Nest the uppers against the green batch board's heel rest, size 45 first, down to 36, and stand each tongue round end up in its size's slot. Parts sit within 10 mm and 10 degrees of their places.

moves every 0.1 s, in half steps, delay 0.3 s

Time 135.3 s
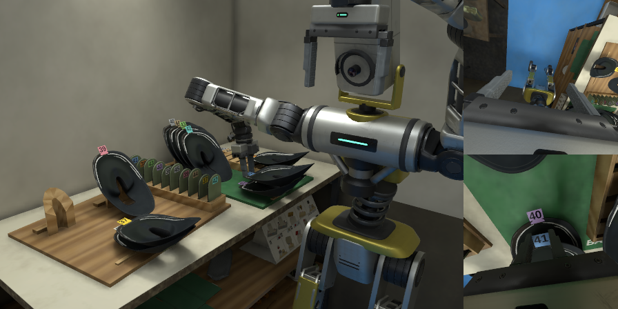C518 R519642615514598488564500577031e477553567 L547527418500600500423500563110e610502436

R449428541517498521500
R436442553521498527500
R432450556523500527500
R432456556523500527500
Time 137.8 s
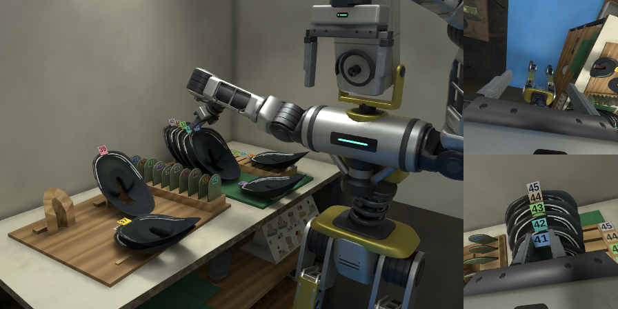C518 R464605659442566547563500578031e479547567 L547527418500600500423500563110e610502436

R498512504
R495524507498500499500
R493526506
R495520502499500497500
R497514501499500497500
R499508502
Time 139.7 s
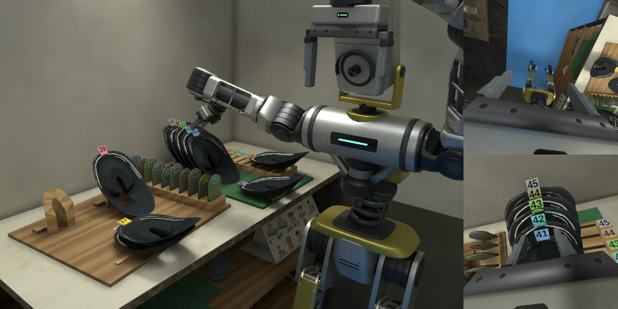C518 R467603657443567546563500578052e479546566 L547527418500600500423500563110e610502436

hold
hold
hold
hold
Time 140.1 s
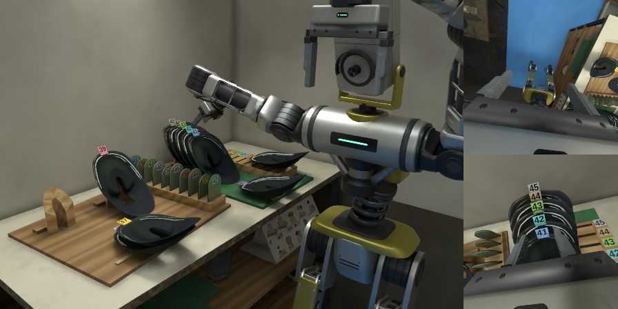C518 R469599656443568546563500578052e479544564 L547527418500600500423500563110e610502436

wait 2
R510518491498500499488
R521536483
R531552474
R538564468499500497500
R544574465
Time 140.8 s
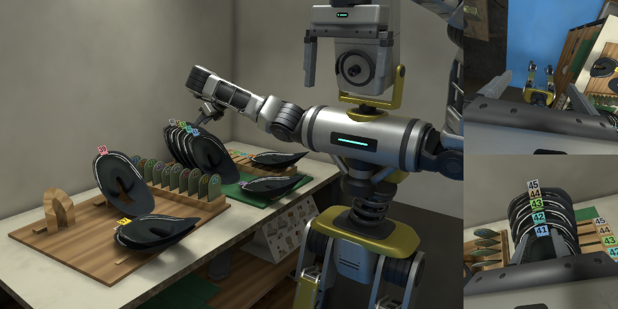C518 R469601655443568546563500578041e479544564 L547527418500600500423500563110e610502436

R547580462499500497500
R547582462
R541580466497500497500
R525574478
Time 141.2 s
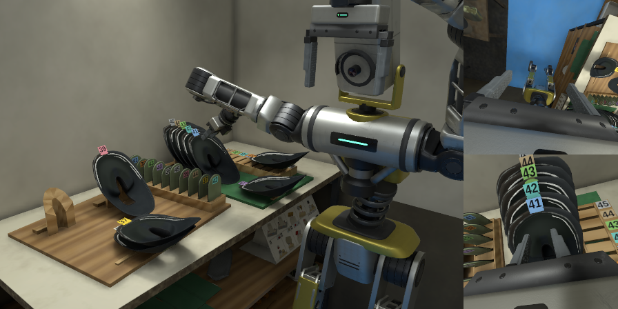C518 R478616648444569546563500578040e479546565 L547527418500600500423500563110e610502436

R508566492
R497550501
R492530508
R490514509
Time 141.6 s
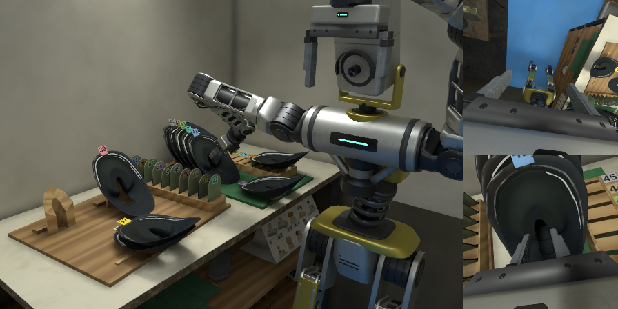C518 R485631642445570545563499578040e480551570 L547527418500600500423500563110e610502436

R490504509
R490496509
R487494510
R488494508
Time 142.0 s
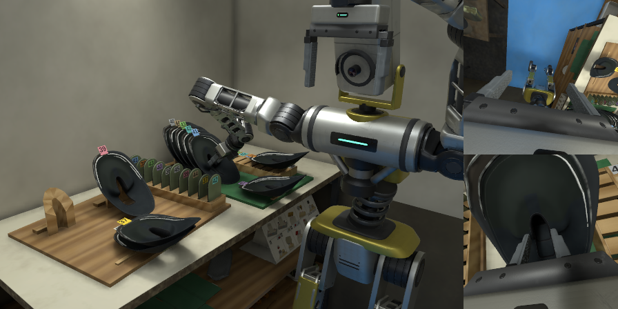C518 R484638643445571545563500578040e480555573 L547527418500600500423500563110e610502436

R488494508
R487492510
R488492508499500502500
R488492508
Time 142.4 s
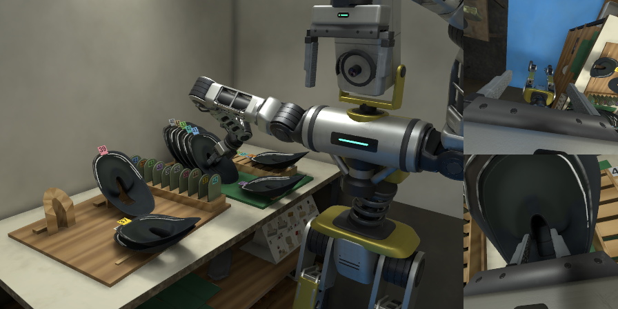C518 R483637644445571545563500578040e480555573 L547527418500600500423500563110e610502436

R491496507
R490494509
R487492510
hold
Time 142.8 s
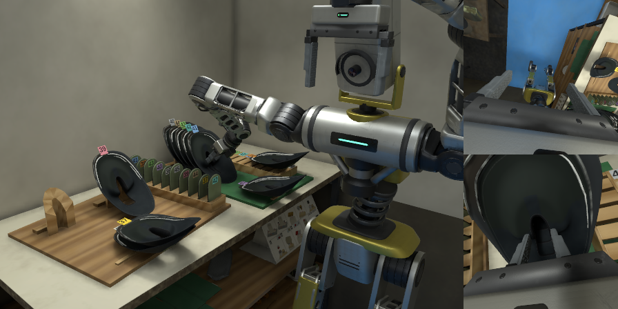C518 R482636645445571544563500578040e480554572 L547527418500600500423500563110e610502436

R491494507
hold
hold
hold
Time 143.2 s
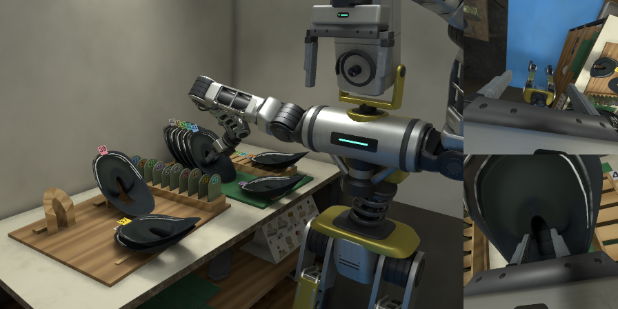C518 R481636645446572544563500578040e480554572 L547527418500600500423500563110e610502436

hold
R492498508
R492500508
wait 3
R493500506
R494500504
R497500503
R497500503500500500500
R497500501
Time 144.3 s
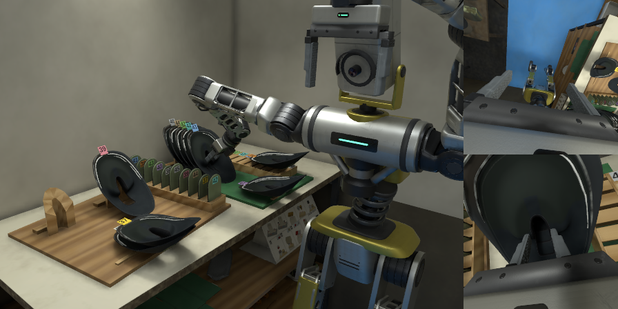C518 R481635646445571544563500578040e480554572 L547527418500600500423500563110e610502436

hold
R499500502
R500500500
hold
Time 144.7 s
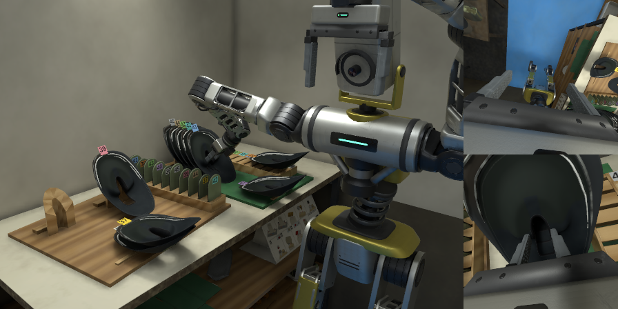C518 R481635645445571544563500578040e480554572 L547527418500600500423500563110e610502436

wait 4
R503500499
hold
hold
R500498500
hold
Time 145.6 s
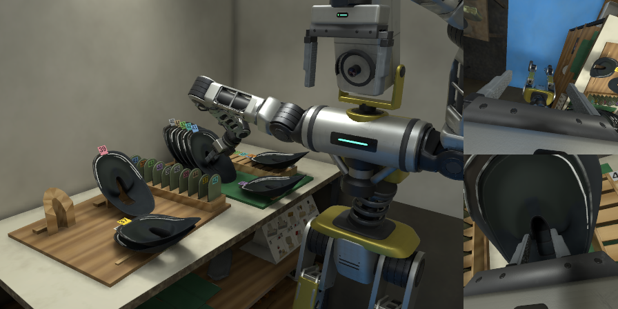C518 R481635645445571544563500578040e480554572 L547527418500600500423500563110e610502436

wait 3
R501500498
hold
R501498498
hold
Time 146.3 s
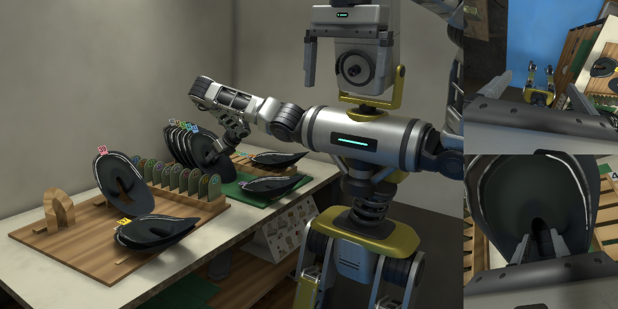C518 R482635645445571544563500578040e480554572 L547527418500600500423500563110e610502436

R503498499
R503498499
R506494496
R515482487498500499500
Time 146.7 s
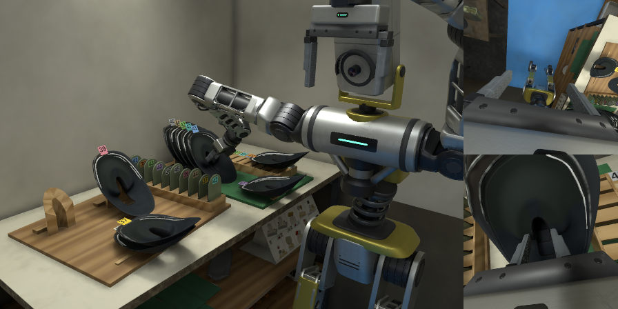C518 R482635645445571544563500578040e480554572 L547527418500600500423500563110e610502436

R527470479e498478488
R537466470492500492500
R544472465487500484500
R541488466484500478500
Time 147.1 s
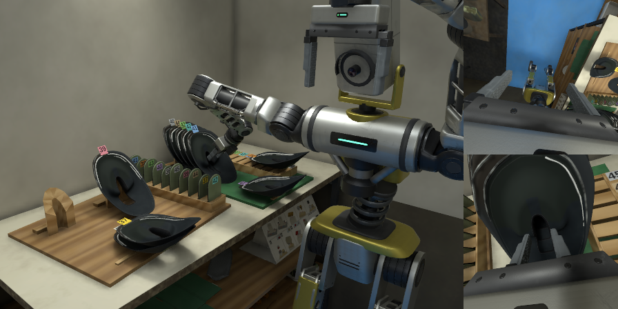C518 R484632643445572544563501578040e480553571 L547527418500600500423500563110e610502436

R534504471479500473500
R527514477477498473500
R527514479477498473512
R528514475477500473500
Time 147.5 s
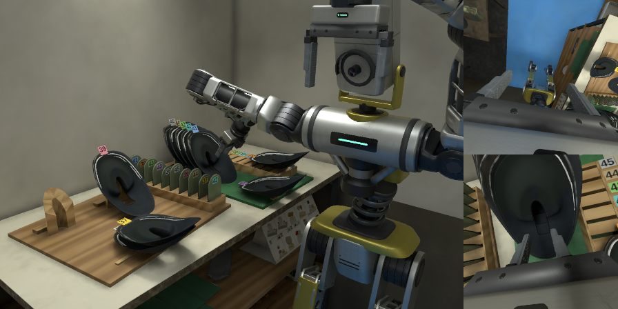C518 R493628636455582536563500578040e479548567 L547527418500600500423500563110e610502436

R528512475478500471500
R528514475478500471500
R527512477477500473500
R529512478477500473500
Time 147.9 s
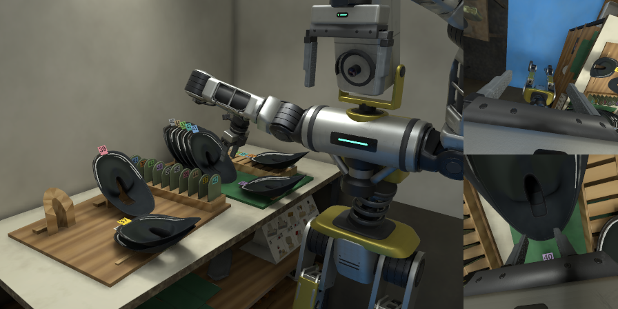C518 R498630632471593523563501578052e478548565 L547527418500600500423500563110e610502436

R530512476477500473500
R528512475479500473500
R526516476481498474500
R523524482483498479500
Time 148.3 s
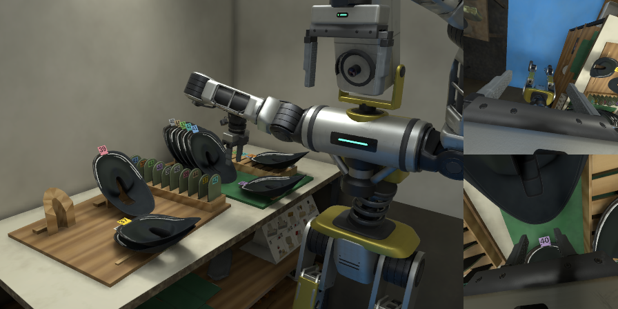C518 R505633626494600505563500578052e477550565 L547527418500600500423500563110e610502436

R519530486489500486500
R511528490494500493500
R505520493497500497500
R502512496
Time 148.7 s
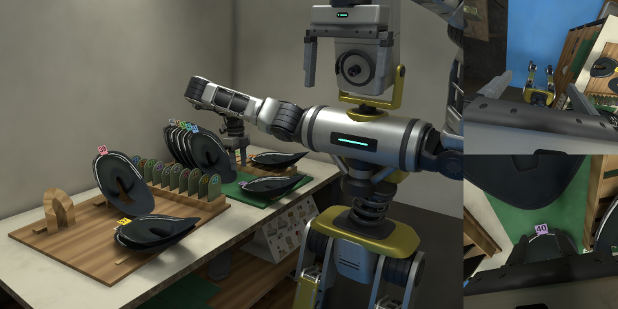C518 R511638621511599491562500578052e477553566 L547527418500600500423500563110e610502436

R500504500
hold
hold
hold
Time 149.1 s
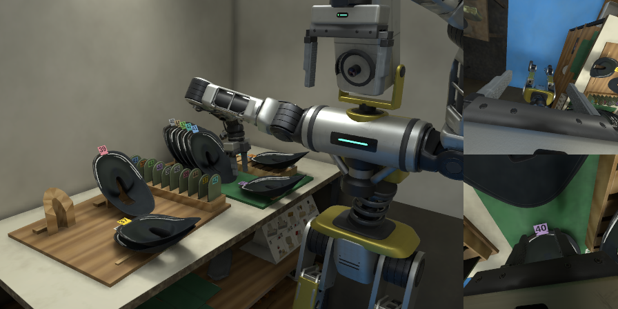C518 R512641620513598489562500578052e478554568 L547527418500600500423500563110e610502436

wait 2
R502520496
R504538495
R507546494
R506540496
R503530497
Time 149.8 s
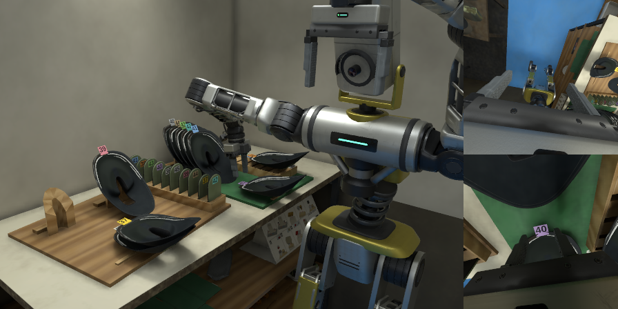C518 R512643620513599489562500578052e478555568 L547527418500600500423500563110e610502436

R503518497
R501508498
hold
R500500500
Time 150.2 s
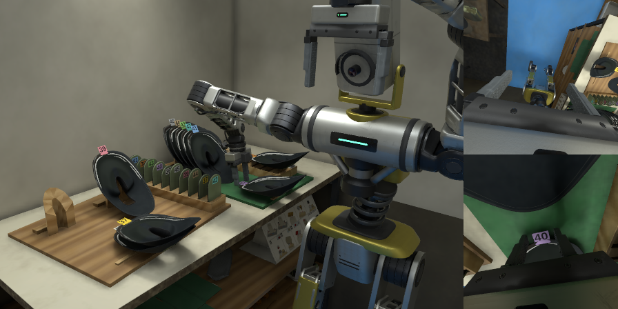C518 R513652619513598489562500578052e479557571 L547527418500600500423500563110e610502436

R500500500500500500460
R500500500500500500460
R500500500500500500460
R500500500500500500490
R503496499500500500490
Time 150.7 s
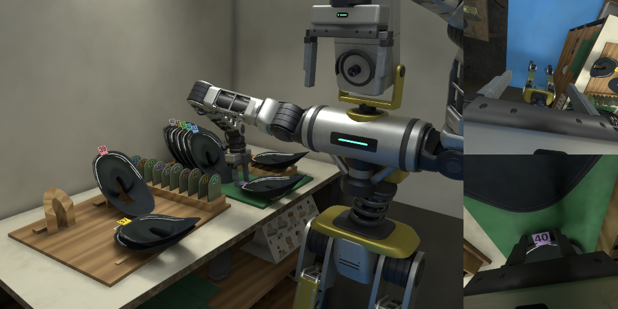C518 R513652619513599489562500578050e479557571 L547527418500600500423500563110e610502436

R509478495500500500490
R513454490502500501500
R503430497508500508500
R490418509513500516500
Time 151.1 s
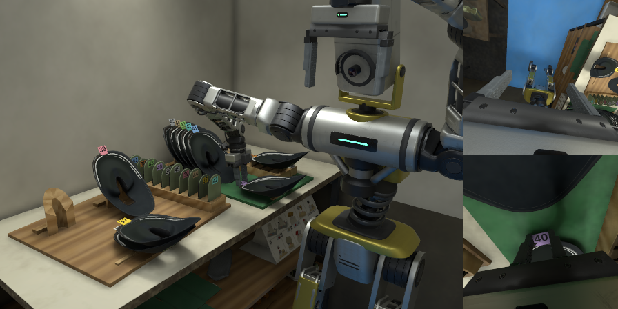C518 R513652619513599489562500578031e479557571 L547527418500600500423500563110e610502436

R468426528516500522500
R451440542521500527500
R442446547522500529500
R442446547524500530500
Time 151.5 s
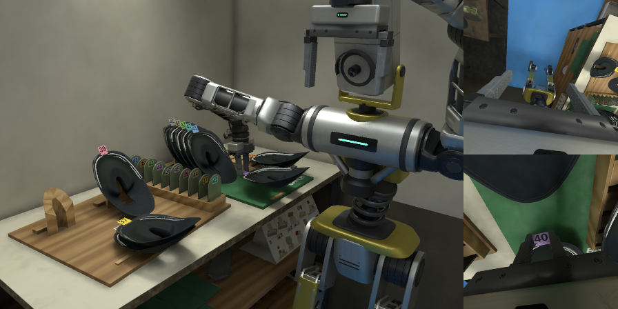C518 R514639619507600495562500578031e477552566 L547527418500600500423500563110e610502436

R442444549524500530500
R442444549524500530500
R442444549524500530500
R442442547524502530500
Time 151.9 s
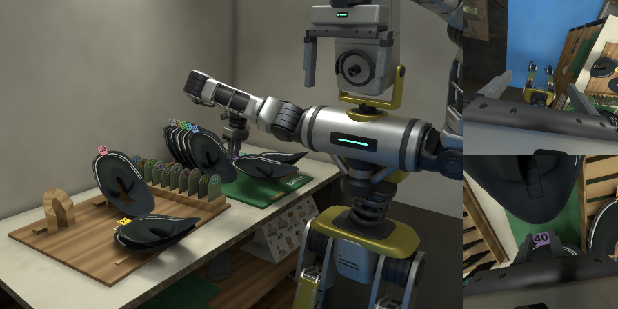C518 R502626628486598511562500578031e477547563 L547527418500600500423500563110e610502436

R444442548524502530500
R444442548526500531500
R442444547525500528500
R443452545523500527500
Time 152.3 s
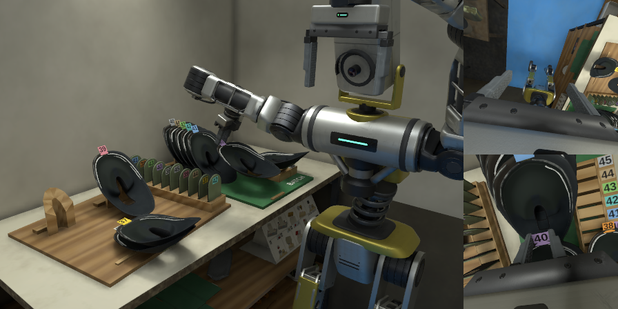C518 R490614638465589528563500578031e478544561 L547527418500600500423500563110e610502436

R452478540519500521500
R461506533513502516500
R473518523
R484518511501500503500
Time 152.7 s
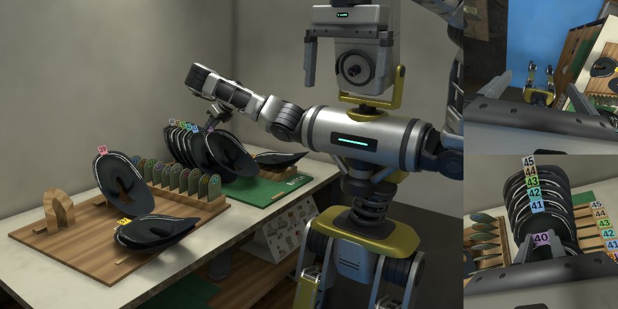C518 R477602648447573543563500578031e478542561 L547527418500600500423500563110e610502436

R494510504
hold
hold
hold
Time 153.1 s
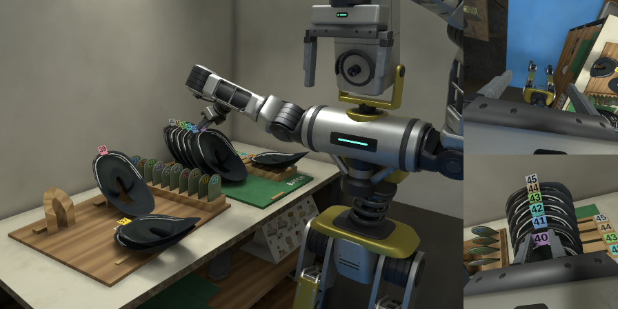C518 R471604654442566547563500578031e479544564 L547527418500600500423500563110e610502436

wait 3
R498510504
R495520507
R495522507
R495516507
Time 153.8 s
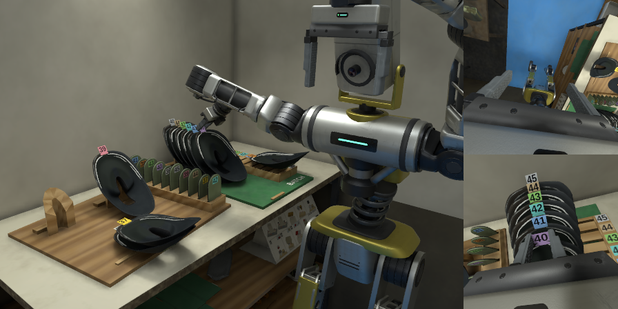C518 R471605654442566547563500578031e479544564 L547527418500600500423500563110e610502436

R497510503
R497508501
hold
R500502500502502501521
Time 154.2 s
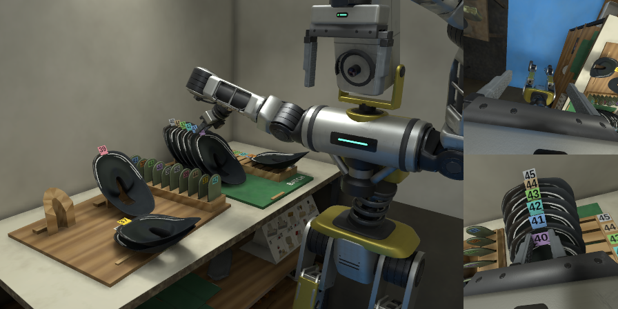C518 R470609655442566547563500578031e479546566 L547527418500600500423500563110e610502436

hold
R500498500500500500500
hold
R503498499
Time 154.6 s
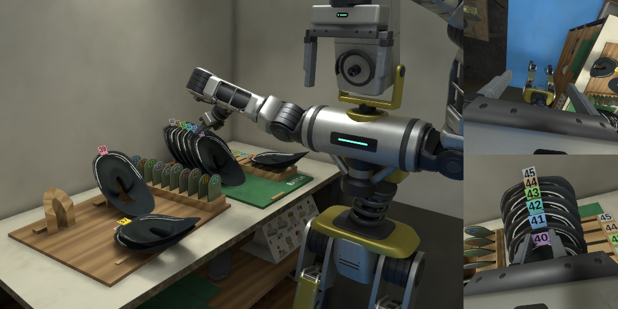C518 R469610655442566547563500577048e479546566 L547527418500600500423500563110e610502436

R513484490
R523466482
R525456478e502474481
R521456483
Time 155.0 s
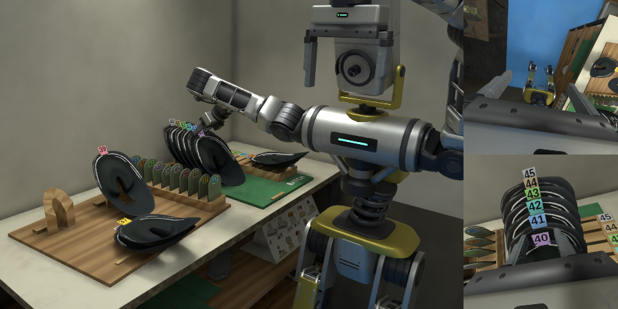C518 R469610655442566547563500577052e479546566 L547527418500600500423500563110e610502436

R514466489
R508478492
R503490497
hold
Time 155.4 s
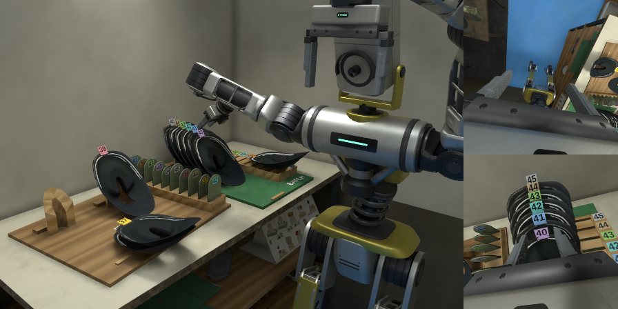C518 R474601651442566548563500577052e479542562 L547527418500600500423500563110e610502436

hold
R500500500
hold
hold
hold
